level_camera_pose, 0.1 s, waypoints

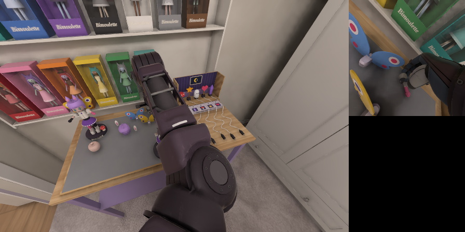R -175 529 585, 0 100 0, -39 0 92, 11, tips 13 27 104, 20 51 106, 6 51 105, -8 34 49, -18 33 45. Base. Head -68 43. Camera 1357, -1 70 71, 100 1 0
R456632396500600500461500592011t500500500i500500500m500500500r500500500l500500500 B500500500 E500500

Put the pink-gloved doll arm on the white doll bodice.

R458621395500600500453500588000t501510497i499493498m499495498r500500499l500501498 B500501500 E501500
